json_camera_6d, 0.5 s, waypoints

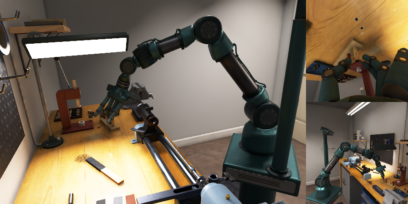R -191 59 1009, -34 89 30, -33 19 -92, 28, tips 0 -24 144, 35 101 131, 12 22 147, -12 22 147, -35 101 131. Camera 447, -5 -95 -32
{"arm": {"position": [-0.191, 0.059, 1.009], "rotation": [0.878, 0.418, -0.232, -0.334, 0.187, -0.924], "gripper": 0.028, "thumb": [0.000, -0.024, 0.144], "index": [0.035, 0.101, 0.131], "middle": [0.012, 0.022, 0.147], "ring": [-0.012, 0.022, 0.147], "little": [-0.035, 0.101, 0.131]}}

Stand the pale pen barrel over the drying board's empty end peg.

{"arm": {"position": [-0.149, 0.010, 1.011], "rotation": [0.762, 0.609, -0.220, -0.282, 0.006, -0.959], "gripper": 0.050, "thumb": [0.000, -0.035, 0.144], "index": [0.035, 0.103, 0.128], "middle": [0.012, 0.033, 0.147], "ring": [-0.012, 0.033, 0.147], "little": [-0.035, 0.103, 0.128]}}
